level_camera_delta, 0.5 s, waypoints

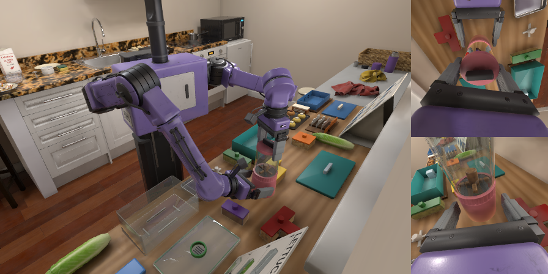R 162 550 603, 79 38 48, 52 0 -86, 94. L 188 427 619, -1 100 0, -33 0 94, 77. Base. Camera 652, -2 52 85, 100 3 0

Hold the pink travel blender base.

R524508515500500500500 L499498500500500500487
